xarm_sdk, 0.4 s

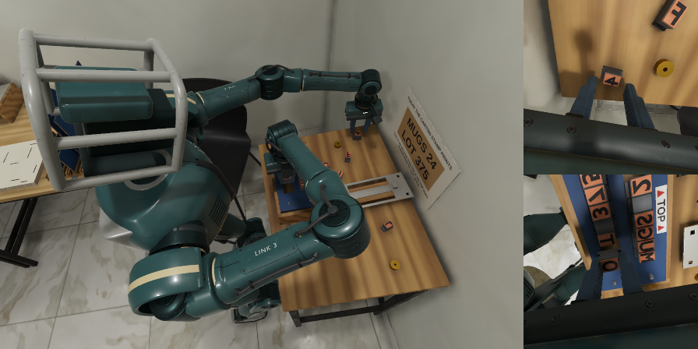R 320 80 120, 0 0 -100, 100 -9 0, 23. L 633 247 51, 0 1 -100, -97 23 0, 37. Base. Camera 246 -364 856, 0 55 -84, 97 -22 -14
right.set_servo_cartesian([320.3, 80.4, 119.6, -179.8, -0.2, 84.9])
right.set_gripper_position(177)
left.set_servo_cartesian([632.7, 246.9, 51.1, -179.9, 0.4, -103.4])
left.set_gripper_position(286)
base.move(0.0, 0.0, 0.0)

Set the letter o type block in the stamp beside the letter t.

right.set_servo_cartesian([319.3, 79.7, 98.5, -179.9, 0.0, 84.1])
right.set_gripper_position(108)
